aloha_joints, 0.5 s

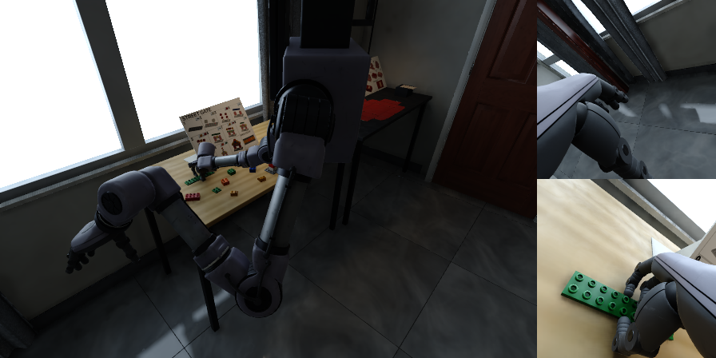R joints 15 9 62 -23 -53 58, 536 -426 -3, 0 0 -100, 66 -75 0, 15, tips 15 25 107, 23 66 109, 5 44 73, -11 40 65, -27 38 59. L joints 8 26 131 23 -99 17, 460 340 288, 0 0 -100, -100 0 0, 96, tips 15 12 123, 26 -105 124, 5 -106 125, -16 -106 122, -40 -102 103. Torso joints 533. Base. Camera 50 741 789, 9 -83 -55, -99 -10 -1
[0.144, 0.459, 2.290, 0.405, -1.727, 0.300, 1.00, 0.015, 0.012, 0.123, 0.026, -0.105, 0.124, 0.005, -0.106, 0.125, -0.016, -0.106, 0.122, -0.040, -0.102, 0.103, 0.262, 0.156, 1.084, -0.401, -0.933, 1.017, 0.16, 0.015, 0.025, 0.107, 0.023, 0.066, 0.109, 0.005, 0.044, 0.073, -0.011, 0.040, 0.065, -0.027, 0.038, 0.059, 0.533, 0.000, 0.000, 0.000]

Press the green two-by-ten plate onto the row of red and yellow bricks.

[0.144, 0.459, 2.291, 0.405, -1.728, 0.301, 1.00, 0.015, 0.012, 0.123, 0.026, -0.105, 0.124, 0.005, -0.106, 0.125, -0.016, -0.106, 0.122, -0.040, -0.102, 0.103, 0.239, 0.164, 1.171, -0.375, -0.994, 0.986, 0.00, 0.019, 0.052, 0.095, 0.021, 0.042, 0.095, 0.005, 0.044, 0.067, -0.011, 0.040, 0.059, -0.027, 0.038, 0.055, 0.533, 0.000, 0.000, 0.000]
